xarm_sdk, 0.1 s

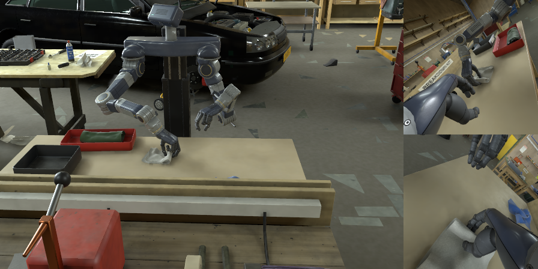R 514 33 837, 0 -6 -100, 0 100 -6, 23, tips 15 26 125, 24 65 125, 6 65 125, -10 40 66, -21 39 59. L 401 186 927, 21 -27 -94, -58 74 -34, 30, tips 15 -24 125, 24 -69 125, 6 -69 125, -10 -40 66, -21 -39 60. Base. Camera 2213 287 1744, -90 -5 -43, -5 100 -1
right.set_servo_cartesian([513.5, 33.3, 836.8, -176.7, -0.1, -179.8])
right.set_gripper_position(206)
right.move_thumb(14.9, 26.5, 124.7)
right.move_index(23.8, 64.8, 125.4)
right.move_middle(6.5, 64.8, 125.3)
right.move_ring(-9.6, 40.2, 66.0)
right.move_little(-21.4, 39.0, 59.2)
left.set_servo_cartesian([401.2, 186.2, 926.9, -160.1, 0.1, -141.9])
left.set_gripper_position(265)
left.move_thumb(15.1, -24.3, 124.5)
left.move_index(23.6, -69.0, 125.4)
left.move_middle(6.2, -69.4, 125.2)
left.move_ring(-9.8, -40.0, 66.4)
left.move_little(-21.4, -39.2, 59.6)
base.move(0.0, 0.0, 0.0)

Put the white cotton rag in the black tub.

right.set_servo_cartesian([513.3, 35.3, 835.1, -176.9, -0.1, -179.8])
right.set_gripper_position(80)
right.move_thumb(15.8, 35.2, 121.9)
right.move_index(22.8, 59.6, 123.6)
right.move_middle(6.5, 59.4, 123.5)
right.move_ring(-9.6, 40.2, 63.1)
right.move_little(-20.4, 38.9, 56.2)
left.set_servo_cartesian([401.2, 186.2, 926.9, -160.1, 0.0, -141.9])
left.set_gripper_position(266)
left.move_thumb(15.2, -24.1, 124.5)
left.move_index(23.6, -69.1, 125.4)
left.move_middle(6.2, -69.7, 125.1)
left.move_ring(-9.8, -40.0, 66.5)
left.move_little(-21.0, -39.3, 59.4)
